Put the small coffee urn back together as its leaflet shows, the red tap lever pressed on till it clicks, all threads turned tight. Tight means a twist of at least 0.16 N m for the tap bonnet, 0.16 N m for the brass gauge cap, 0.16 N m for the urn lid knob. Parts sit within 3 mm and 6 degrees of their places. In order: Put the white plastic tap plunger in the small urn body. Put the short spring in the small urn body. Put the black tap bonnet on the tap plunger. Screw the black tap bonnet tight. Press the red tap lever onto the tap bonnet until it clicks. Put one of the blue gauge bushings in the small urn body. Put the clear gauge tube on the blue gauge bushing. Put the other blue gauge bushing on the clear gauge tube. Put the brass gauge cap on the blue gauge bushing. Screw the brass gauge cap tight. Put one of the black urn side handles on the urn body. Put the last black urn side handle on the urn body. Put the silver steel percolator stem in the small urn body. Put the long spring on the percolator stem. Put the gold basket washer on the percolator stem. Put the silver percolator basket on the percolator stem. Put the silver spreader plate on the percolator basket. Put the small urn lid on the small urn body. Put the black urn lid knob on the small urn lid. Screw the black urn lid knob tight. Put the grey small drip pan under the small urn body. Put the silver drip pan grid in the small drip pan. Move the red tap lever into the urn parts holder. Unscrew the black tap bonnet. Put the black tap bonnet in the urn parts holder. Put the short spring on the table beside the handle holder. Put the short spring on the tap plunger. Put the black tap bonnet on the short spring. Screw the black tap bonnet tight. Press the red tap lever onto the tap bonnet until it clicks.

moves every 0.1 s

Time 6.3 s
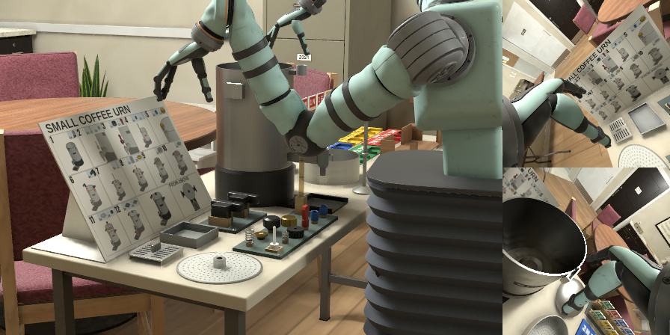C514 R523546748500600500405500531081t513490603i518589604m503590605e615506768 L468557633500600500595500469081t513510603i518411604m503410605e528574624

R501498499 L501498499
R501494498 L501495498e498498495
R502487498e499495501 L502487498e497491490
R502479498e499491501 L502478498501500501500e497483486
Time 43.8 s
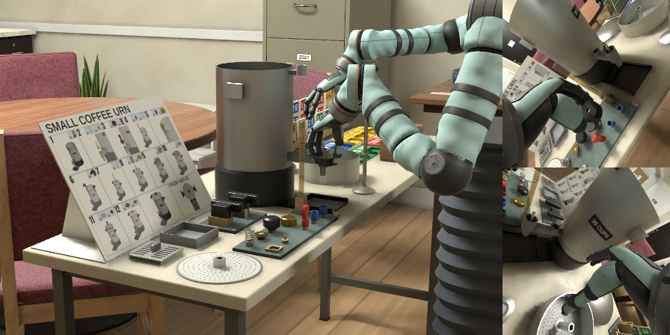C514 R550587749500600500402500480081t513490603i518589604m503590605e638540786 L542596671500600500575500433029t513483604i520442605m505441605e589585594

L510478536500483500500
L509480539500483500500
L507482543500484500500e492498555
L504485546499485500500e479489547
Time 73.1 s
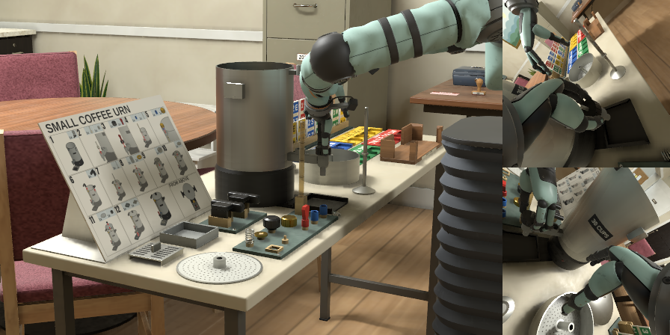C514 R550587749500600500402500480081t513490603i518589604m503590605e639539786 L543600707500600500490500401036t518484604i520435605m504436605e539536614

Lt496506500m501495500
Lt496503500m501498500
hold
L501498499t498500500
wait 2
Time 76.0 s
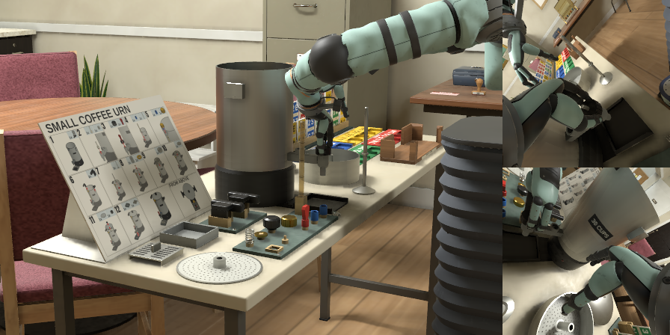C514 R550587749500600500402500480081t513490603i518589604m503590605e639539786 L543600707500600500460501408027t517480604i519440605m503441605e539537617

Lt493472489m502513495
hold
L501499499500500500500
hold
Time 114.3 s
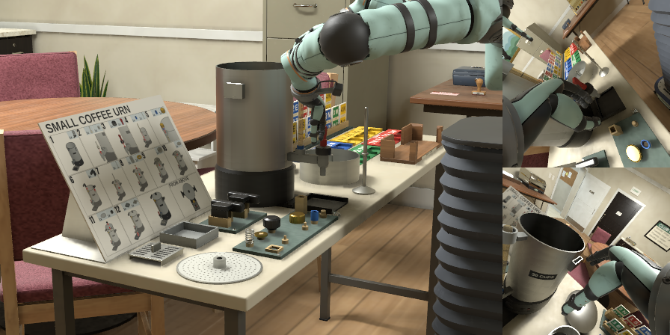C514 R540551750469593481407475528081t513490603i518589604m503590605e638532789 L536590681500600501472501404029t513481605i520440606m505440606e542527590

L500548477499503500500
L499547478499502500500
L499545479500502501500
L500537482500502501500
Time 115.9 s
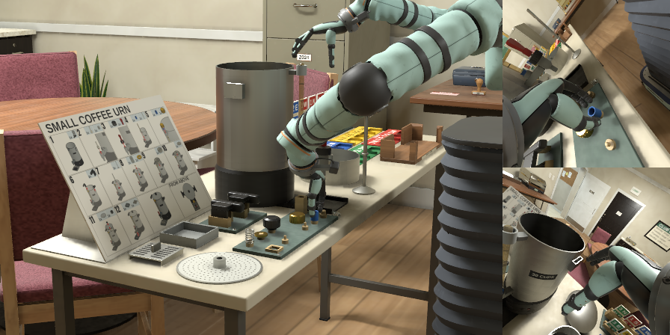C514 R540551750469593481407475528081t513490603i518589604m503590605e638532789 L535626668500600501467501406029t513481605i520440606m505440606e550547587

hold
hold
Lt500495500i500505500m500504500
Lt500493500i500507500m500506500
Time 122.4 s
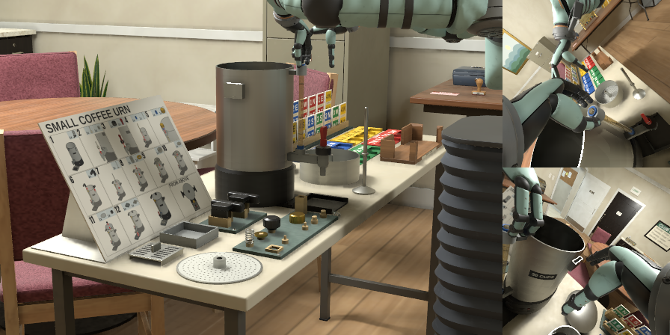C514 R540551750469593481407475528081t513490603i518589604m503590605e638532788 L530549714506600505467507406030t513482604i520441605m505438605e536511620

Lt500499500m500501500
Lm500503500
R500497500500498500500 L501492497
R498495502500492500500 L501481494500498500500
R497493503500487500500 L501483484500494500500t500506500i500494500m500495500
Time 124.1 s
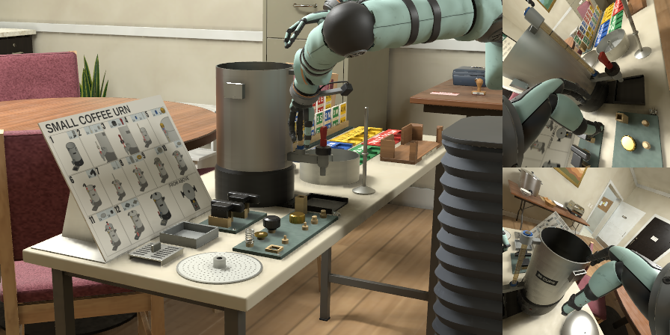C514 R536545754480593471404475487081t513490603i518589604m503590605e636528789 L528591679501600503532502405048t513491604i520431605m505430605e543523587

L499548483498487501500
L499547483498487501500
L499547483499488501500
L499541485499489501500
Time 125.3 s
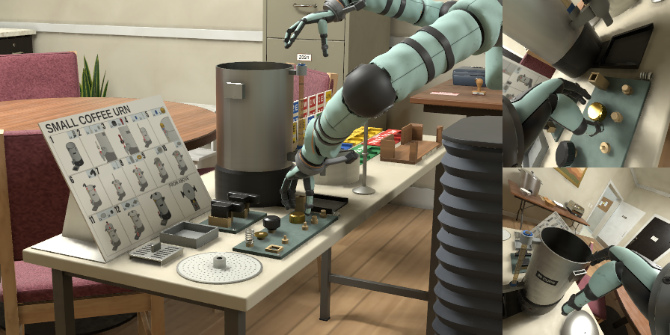C514 R536545754480593471404475487081t513490603i518589604m503590605e636528789 L526626670500600500557500418048t513491604i520431605m505430605e551548586

L500514501
L501508500
hold
hold
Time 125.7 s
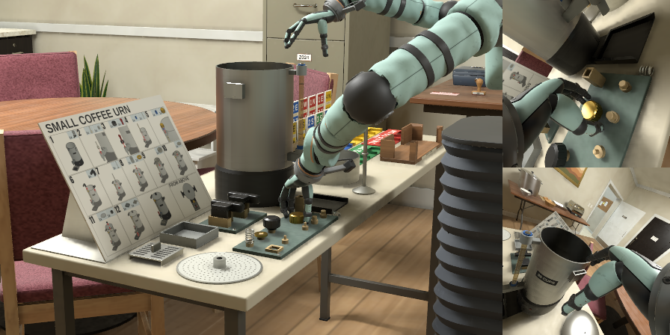C514 R536545754480593471404475487081t513490603i518589604m503590605e636528789 L526630670500600499557499418048t513491604i520431605m505430605e552550587

Lt500497500i500503500m500503500
L501499500t500494500i500505500m500505500
Lm500505500
Lt500495500i500505500m500505500
Lt500496500i500506500m500506500
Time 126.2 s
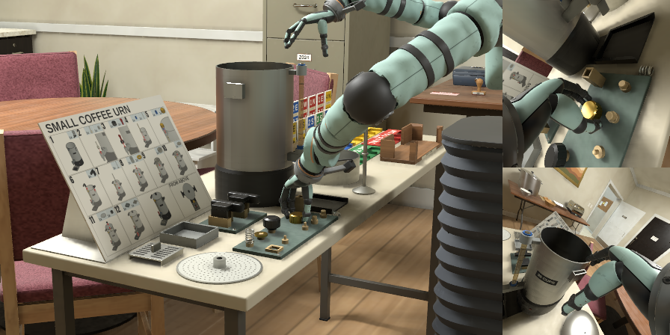C514 R536545754480593471404475487081t513490603i518589604m503590605e636528789 L526630670500600499557499418037t513485604i520436606m505436606e552551587

Lt500496500m500505500
Lt500496500i500506500m500506500
Lt500496500i500506500m500501500
Lt500499500i500501500m500501500
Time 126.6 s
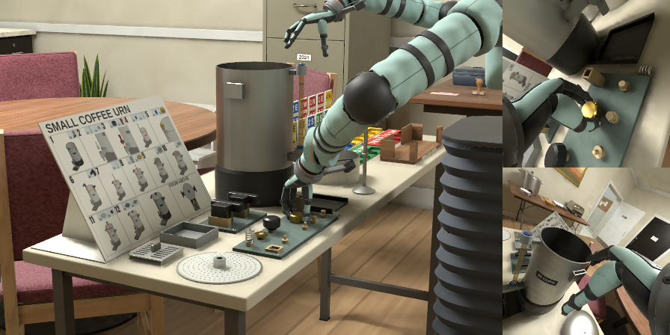C514 R536545754480593471404475487081t513490603i518589604m503590605e636528789 L526630670500600499557499418030t513483605i521442606m505440606e552551587

Lt500493499i499503499m500504499
Lt501488497i499505498m500507497
Lt501489498i499505499m500505498
Lt501488498i499505499m500506498
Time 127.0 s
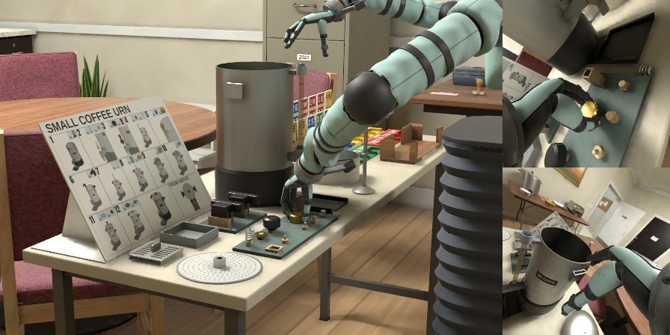C514 R536545754480593471404475487081t513490603i518589604m503590605e636528789 L526630670500600499557499418028t513482604i520442605m505441605e552551587

hold
hold
hold
L501485501500499500500e495491499
L502470503500497500500e493485496
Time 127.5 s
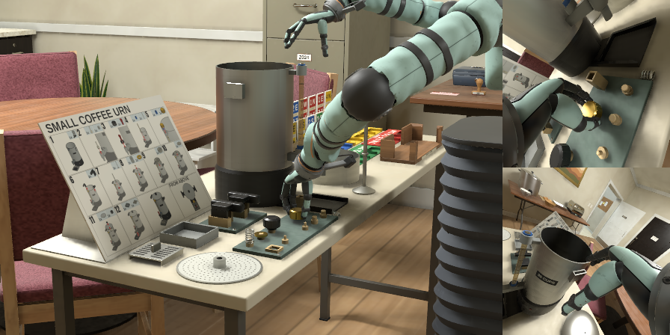C514 R536545754480593471404475487081t513490603i518589604m503590605e636528789 L526626671500600499558500419028t513482605i520442605m505441605e551549587

L504460508500492500500t500488497e494487498
L505453514500487500500t500487497i499506499m500507498e494490503
L506450517500485500500t501485496i499507498e492491509
L507449518500484500500t501484496i499508498m500508497e489491515
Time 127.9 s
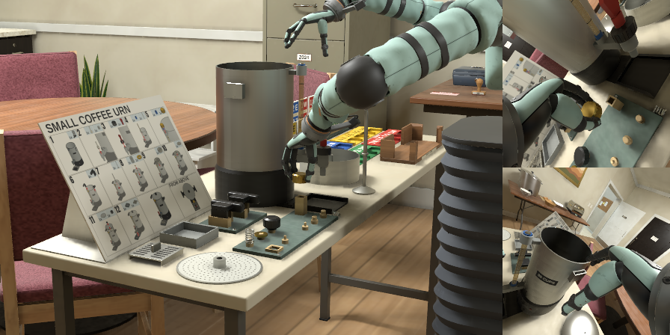C514 R536545754480593471404475487081t513490603i518589604m503590605e636528789 L528605677500600500573500432028t513481604i520442605m506441605e548544587

L507450519500483500500e488491520
L507451519500483500500t501485496e487490525
L507450518499484500500
L507449518499484500500
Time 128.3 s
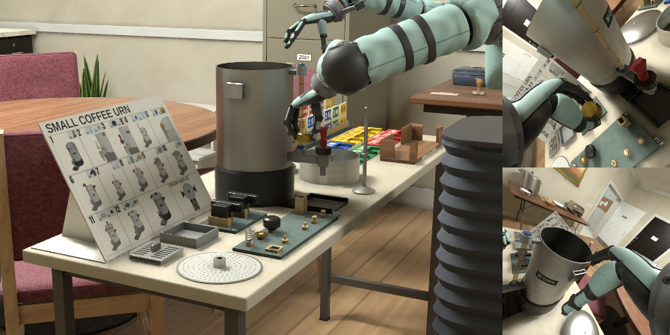C514 R536545754480593471404475487081t513490603i518589604m503590605e636528789 L531584685500600500588500452027t513481604i520442605m506441605e543539597

L507449519500483500500
L507449519500483500500
L505450520499484500500
L504451523499485500500
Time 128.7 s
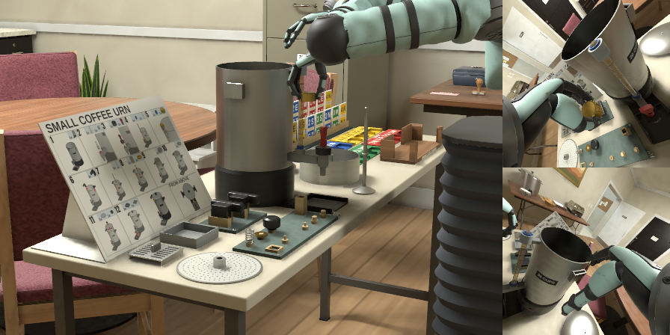C514 R536545754480593471404475487081t513490603i518589604m503590605e636528789 L533562694500600500597500476027t513481604i520442605m506441605e537527613

L503453526499485500500
L500456529499486500500
L496460534500489500500
L494468535500492500500
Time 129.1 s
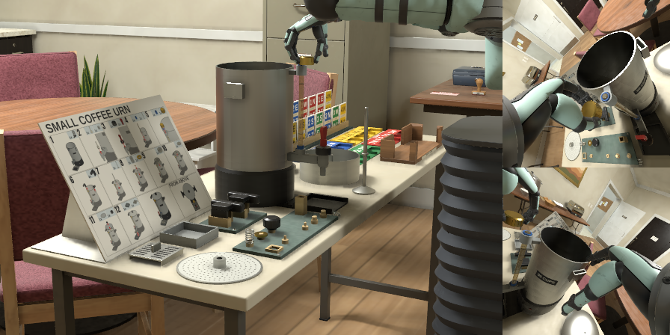C514 R536545754480593471404475487081t513490603i518589604m503590605e636528789 L532544708501600499600499495027t513481604i520442605m506441605e537508632

L494487527500495501500
L496503516
L498506506501500500500
L499502500t501487497i500506498m499507498
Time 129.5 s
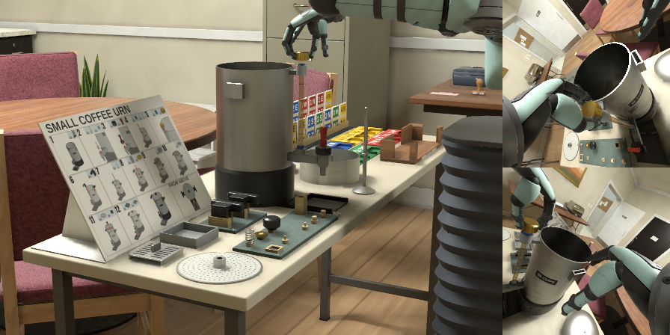C514 R536545754480593470404475487081t513490603i518589604m503590605e636528789 L530545715501600499600499498027t513482604i520442605m506441605e539507641

Lt501489498i500505499m499505499
hold
hold
Lm500506498
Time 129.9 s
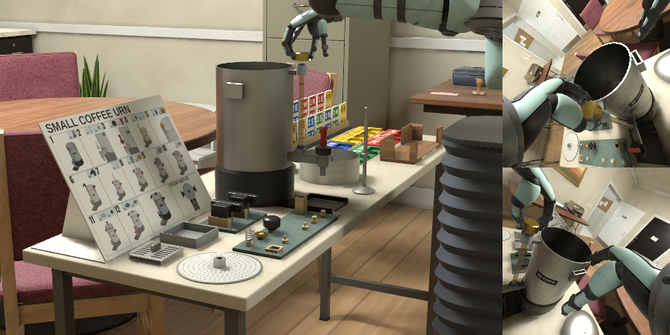C514 R536545754480593471404475487081t513490603i518589604m503590605e636528789 L530545715500600499600500498028t513482604i521442605m505441606e539507641

hold
hold
L501498497
hold
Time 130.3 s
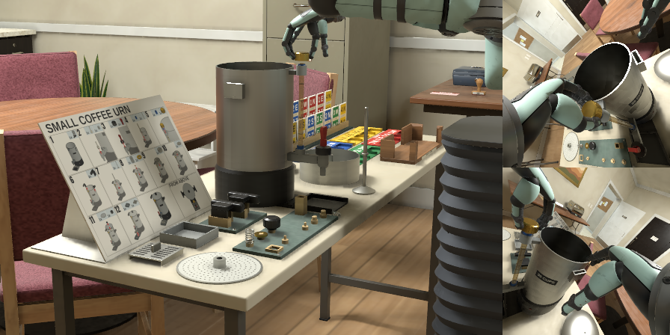C514 R536545754480593470404475487081t513490603i518589604m503590605e636528789 L530545714500600499600500498028t513482604i521442605m505441605e539507641

hold
hold
L500503500
L501507500
L501508500
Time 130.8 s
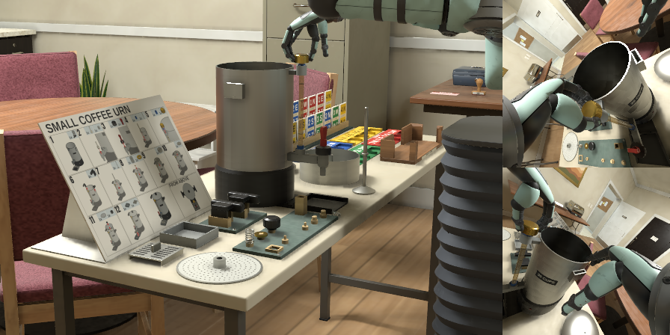C514 R536545754480593470404475487081t513490603i518589604m503590605e636528789 L530546715500600499600500498028t513482604i521442605m505441605e539508641

L501507499
hold
hold
hold
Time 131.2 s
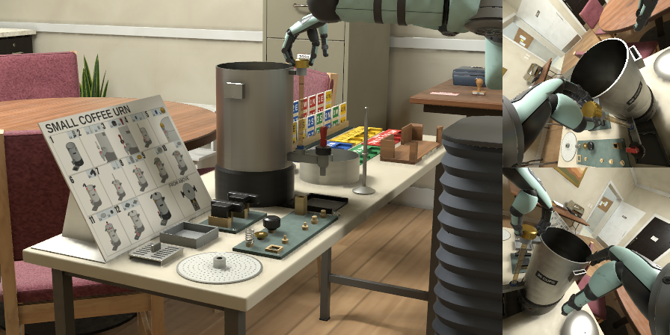C514 R536545754480593471404475487081t513490603i518589604m503590605e636528789 L530549715500600499600500498028t513482604i521442605m505441605e539510641

L501499500500523500500
L501499499500546500500e494545470
L501499498501554500500
L501499498501555500500t501487497i499506499m500507498
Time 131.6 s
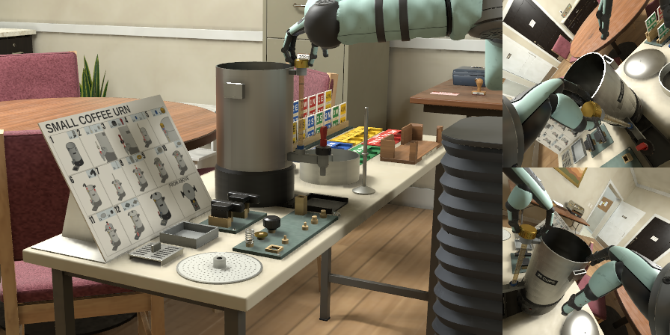C514 R536545754480593471404475487081t513490603i518589604m503590605e636528789 L530549715501600499584499445027t513482604i521442605m505441605e537524631

L500499499500555500500t501485496i499507498
L500499499500555500500t500484496m500508498
L500499499501554500500m500507498e504517498
L500499499501554500500
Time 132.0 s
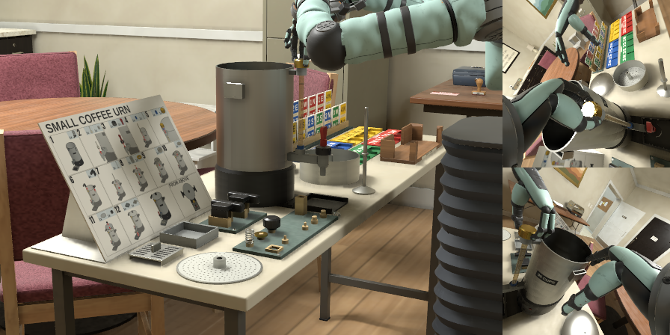C514 R536545754479593471404475487081t513490603i518589604m503590605e636528789 L530549715499600499516499401027t514482604i521442605m505442605e538532625

L500499499501555499500
L500499500500555499500e504495531
L500498500500555500500
L500498500500555500500t498485496
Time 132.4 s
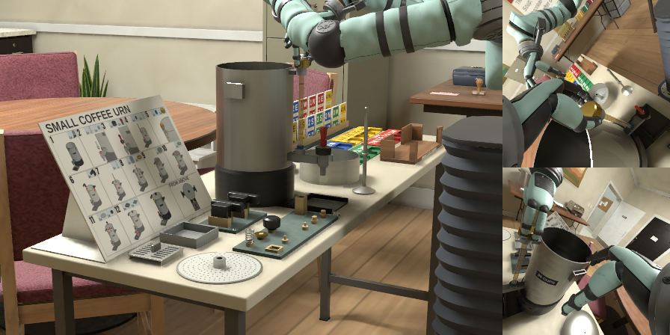C514 R536545754480593471404475487081t513490603i518589604m503590605e636528789 L530549714500600500437500422027t515481604i521442605m505441605e540530636

L500498500500555500500
L500498500500551500500t498489497i499506499m500505498
L500498500500531500500t499496499i499502499m500502499
L501498499t500501500i500500499m500501500
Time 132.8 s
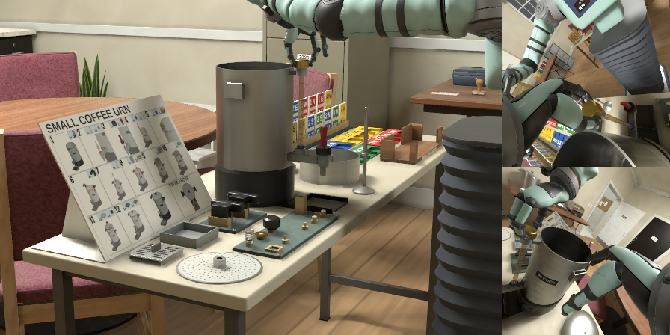C514 R536545754480593471404475487081t513490603i518589604m503590605e636528789 L530549715501600501402501479028t516481604i521441605m505440605e544519653

L501497498t499502500i500499500m500499500
L500497498500495501500t499502500i500499500m500498500
L501498498499476501500t499503500i500498500m500498500
L502498498499457500500t500504500i500497500m500496500
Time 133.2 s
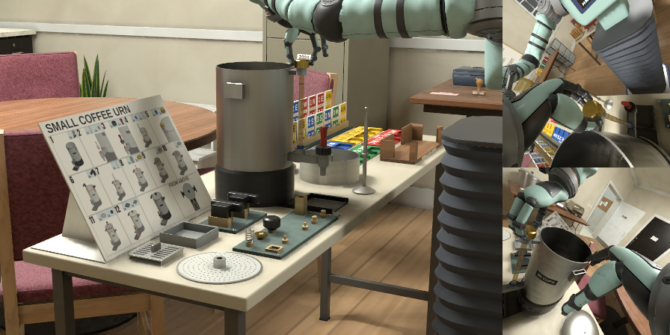C514 R536545754480593470404475487081t513490603i518589604m503590605e636528789 L530549715499600500406499465032t515484604i521439605m505438606e543522649

L501499497501448500500t500503500m500497500e490530458
L500499497501446500500t499502500m500497500
L501498498501445500500t498501500i499499500
L501499499501445500500t498500500i499499500e497510469
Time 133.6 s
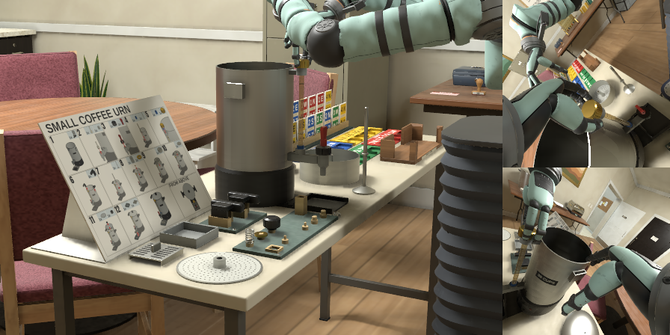C514 R536545754480593471404475487081t513490603i518589604m503590605e636527789 L530548714499600499461498408038t514486604i521436605m505435606e539531630

L501499500501446500500
L502498500501447500500e497495487
L502498500501447500500
L501499500501447500500
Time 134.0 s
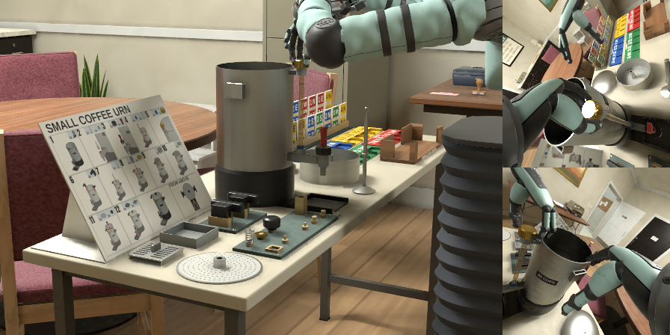C514 R536545754480593470404475487081t513490603i518589604m503590605e636528789 L530549714500600499542499409039t513486604i520435605m505435606e538529624

L501498499501447500500
L502498499501446500500t499497500i500503500m501504499
L501498500500446500500t499495500i500505500m501506499
L501498500499450500500
